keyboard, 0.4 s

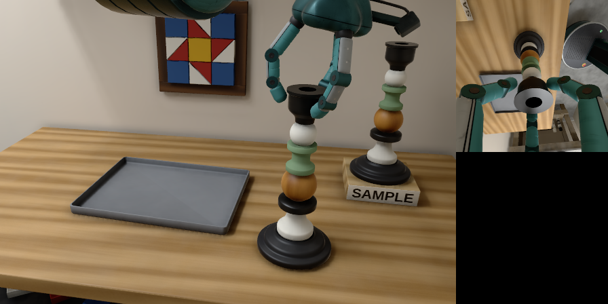R 108 154 532, -20 98 -1, -67 -14 -73, 52, tips 0 -35 152, 30 17 152, -30 17 153. Base. Camera 1249, 0 40 92, 100 -1 0

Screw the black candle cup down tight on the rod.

> x21 thumb 0 6 -1 index -7 -3 -1 middle 8 -5 -2
